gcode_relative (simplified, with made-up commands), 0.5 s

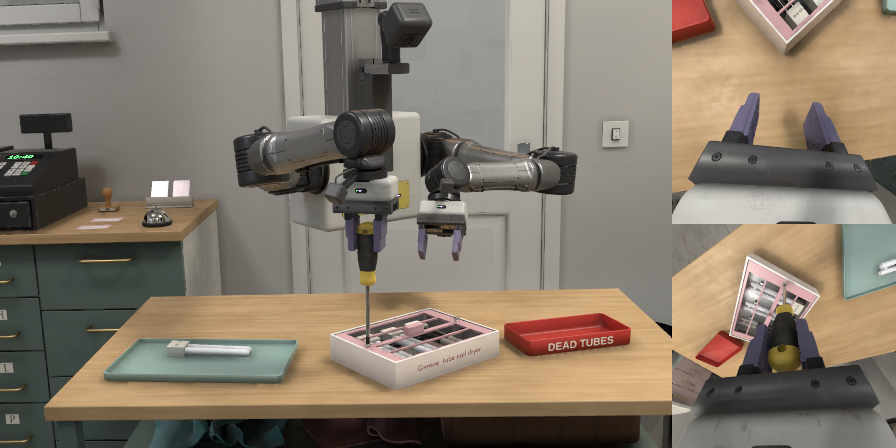R 659 -440 220, -1 0 -100, -78 -63 0, 31. L 483 -138 126, 41 -50 -76, -77 -64 1, 56. Base. Camera 1667 -1161 496, -82 54 -19, 55 83 -3

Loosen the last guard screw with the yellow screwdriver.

T1 G91 G1 X-1.7 Y-0.7 Z0.1 A0.2 B-0.5 C58.1 S21.4
